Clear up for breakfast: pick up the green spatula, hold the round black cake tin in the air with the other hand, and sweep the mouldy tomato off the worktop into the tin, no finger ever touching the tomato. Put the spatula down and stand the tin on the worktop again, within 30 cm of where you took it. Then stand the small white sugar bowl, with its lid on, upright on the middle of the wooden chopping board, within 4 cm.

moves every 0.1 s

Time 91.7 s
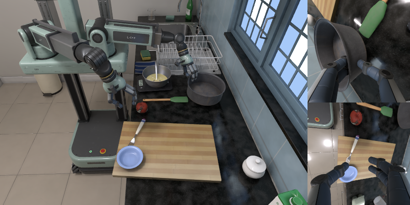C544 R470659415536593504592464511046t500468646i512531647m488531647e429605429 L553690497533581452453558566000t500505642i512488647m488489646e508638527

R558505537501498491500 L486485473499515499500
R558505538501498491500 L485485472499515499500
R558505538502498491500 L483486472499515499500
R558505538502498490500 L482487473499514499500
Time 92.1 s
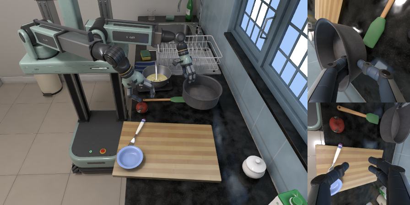C544 R490660427545589506588455513046t500468646i512531647m488531647e441609438 L548686488525581447465558573000t500505642i512488647m488489646e508634522

R558505537502498490500 L482488474498514499500
R558505537501498491500 L483489476498513499500t500481490
R555505535501498492500 L485491479498512499500
R551504533501498492500 L487492481499510500500
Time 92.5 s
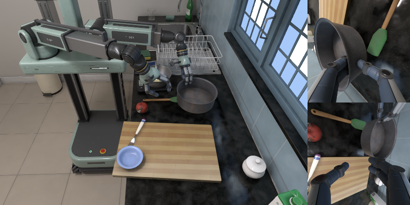C544 R509662439553585509583447514046t500468646i512531647m488531647e454613446 L543683481517581444476559577000t500505643i512488647m488489646e507632517

R543503528501498493500 L489492484499508500500
R534503523501498494500 L490493487499507500500
R521502515501499496500 L493495492498505499500
hold
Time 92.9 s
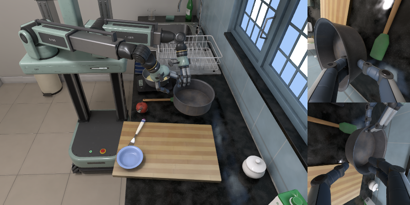C544 R520664446557581511580442515046t500468646i512531647m488531647e463616452 L540682477513581443482558579000t500505643i512488647m488489646e507631514

R503499502
Lt500482491i500528483m500525485
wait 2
L499497500
hold
R498498499
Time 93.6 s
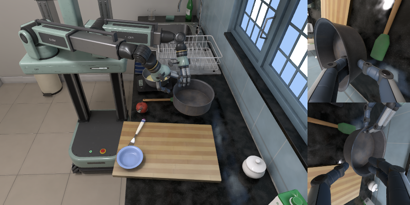C544 R521663447558581511579441515046t500468646i512531647m488531647e463616452 L540682476513581443482559579000t500505643i512488647m488489646e507631514

hold
hold
R501512500501500500500
R503526502502500500500
R503540502 Lt500483492i500529482
